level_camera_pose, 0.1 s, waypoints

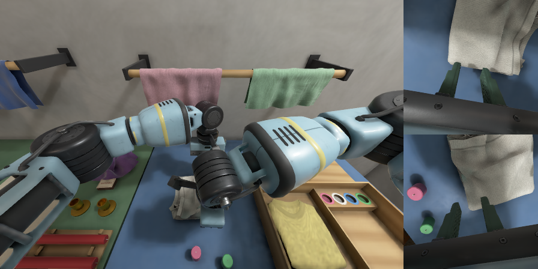R 21 401 173, -1 98 18, 3 -18 98, 34. L 18 402 315, 0 99 -16, -100 0 -1, 34. Base. Head 0 38. Camera 481, 0 61 79, 100 0 0
R505600293499598518503482598034 L504600329500599484400500499034 B500500500 E500500

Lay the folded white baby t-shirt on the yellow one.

R507601293499598518526483595034 L506601329500599484400500499034 E500505
